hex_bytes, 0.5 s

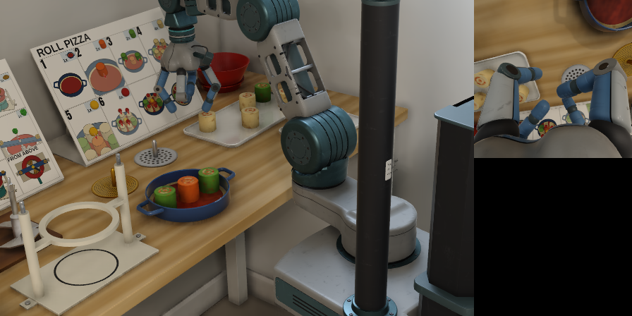R -146 689 1684, 2 100 -3, -99 2 12, 59, tips 0 -39 157, 21 0 125, 0 39 157, -21 0 125. Camera 812, -2 44 90, 100 5 0

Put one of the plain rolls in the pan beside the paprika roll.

2FB72D8B37D97B954BA23800800800800800800800800800800800800
